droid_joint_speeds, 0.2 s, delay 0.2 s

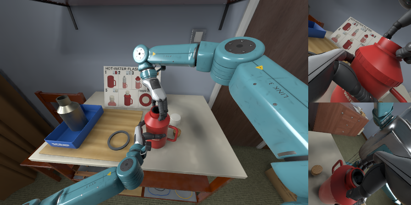R joints 121 19 -112 68 -41 111 45, 477 -155 218, 0 1 -100, -100 -5 0, 71, tips 15 4 124, 21 89 125, 4 90 125. L joints 53 12 -82 109 -26 -63 152, 483 -140 110, 36 -89 -27, -93 -38 -1, 96, tips 16 19 120, 22 -97 127, 5 -96 126. Torso joints 243. Base. Head -20 37. Camera 176 -29 511, 75 -27 -61, -34 -94 0

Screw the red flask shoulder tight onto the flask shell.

[0.16, -0.03, 0.15, 0.69, -0.90, 0.00, -1.41, 0.26, 0.000, 0.000, 0.000, 0.000, 0.000, 0.000, 0.000, 0.000, 0.000, 0.00, 0.00, 0.00, 0.00, 0.00, 0.00, 0.00, 0.11, 0.000, 0.000, 0.000, 0.000, 0.000, 0.000, 0.000, 0.000, 0.000, -0.001, 0.000, 0.000, 0.00, 0.00, 0.00]
